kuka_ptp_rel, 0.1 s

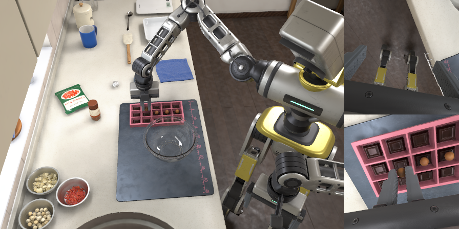R joints 39 121 -71 111 -74 58 -49, 207 -548 57, 0 0 -100, -63 78 0, 14. L joints 109 20 -91 83 -73 97 -116, 462 56 228, 0 0 -100, 0 -100 0, 110. Torso joints 399. Base. Camera 913 60 1011, -56 -38 -73, -56 83 0

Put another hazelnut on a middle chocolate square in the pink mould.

R: PTP_REL {A1 -0.33, A2 -0.76, A3 -0.56, A4 -0.32, A5 -0.52, A6 -0.84, A7 0.27}
R: GRIP(12.0)
